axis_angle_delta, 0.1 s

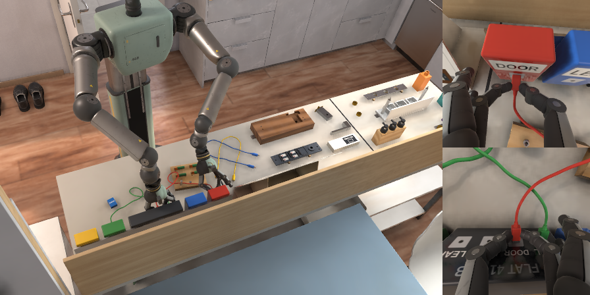R 664 -271 60, 13 4 -99, 9 99 5, 9, tips 0 -14 143, 23 78 145, 0 12 146, -23 78 144. L 711 -21 59, 65 -9 -75, -18 -98 -4, 8, tips 0 13 142, 23 -78 145, 0 -13 145, -23 -78 145. Base. Camera 1458 -662 1558, -47 42 -77, 59 80 7

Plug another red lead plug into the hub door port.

right position: 0.2 0.1 -0.2; rotation: 0.03 0.01 -1.00 1.8; gripper: 0.0; thumb: 0.0 2.4 -1.3; index: 0.0 0.0 0.0; middle: 0.0 -3.8 -2.5; ring: 0.0 -0.1 0.0
left position: 1.5 -0.1 0.1; rotation: -0.48 -0.79 0.37 0.8; gripper: 0.0; thumb: 0.0 -2.8 -1.7; index: 0.0 0.0 0.0; middle: 0.0 4.6 -3.4; ring: 0.0 0.0 0.0
base: 0.0 0.0 0.0
